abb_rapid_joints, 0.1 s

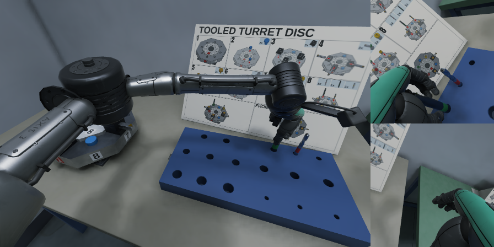R joints 108 87 -49 119 84 -112 48, 373 -401 306, 0 1 -100, 90 -43 0, 96, tips 15 -12 123, 21 106 124, 4 106 125, -13 107 122, -28 104 102. L joints 102 11 -93 88 64 -64 53, 531 -129 58, 1 1 -100, -86 51 0, 27, tips 15 -26 124, 24 -67 126, 6 -68 125, -10 -40 66, -21 -39 59. Torso joints 223. Base. Head 17 32. Camera 151 26 388, 72 25 -64, 29 -96 -4
T_ROB_R: MoveAbsJ [107.9,87.5,-49.0,118.6,83.6,-111.8,48.3], vmax, fine, tool0;
T_ROB_R: g_MoveTo 96.0;
T_ROB_R: Set_thumb [15.0,-12.0,123.1];
T_ROB_R: Set_index [21.1,105.6,124.2];
T_ROB_R: Set_middle [4.0,106.3,125.3];
T_ROB_R: Set_ring [-12.5,106.7,121.6];
T_ROB_R: Set_little [-28.1,104.4,102.2];
T_ROB_L: MoveAbsJ [102.1,11.0,-92.6,88.1,64.2,-64.2,53.2], vmax, fine, tool0;
T_ROB_L: g_MoveTo 26.9;
T_ROB_L: Set_thumb [15.0,-25.7,124.3];
T_ROB_L: Set_index [23.8,-67.3,125.7];
T_ROB_L: Set_middle [6.1,-67.8,125.2];
T_ROB_L: Set_ring [-9.9,-40.1,65.8];
T_ROB_L: Set_little [-21.4,-39.5,59.3];
Set_torso [222.8];
Set_base [0.0,0.0,0.0];
Set_head [17.2,31.8];

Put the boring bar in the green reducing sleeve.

T_ROB_L: g_MoveTo 25.8;
T_ROB_L: Set_thumb [15.1,-27.2,124.3];
T_ROB_L: Set_index [23.8,-65.4,125.7];
T_ROB_L: Set_middle [6.1,-66.3,125.2];
T_ROB_L: Set_ring [-10.0,-40.1,65.9];
T_ROB_L: Set_little [-21.2,-39.5,59.3];
